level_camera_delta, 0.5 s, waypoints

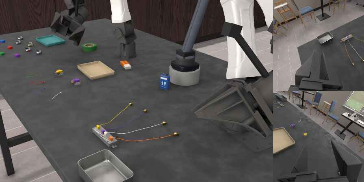R -282 298 1128, -37 33 -87, -85 -50 17, 75. L 108 263 462, -82 52 -23, -5 33 94, 20. Camera 417, 0 44 90, 100 1 0

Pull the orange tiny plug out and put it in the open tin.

L463521542453550473500
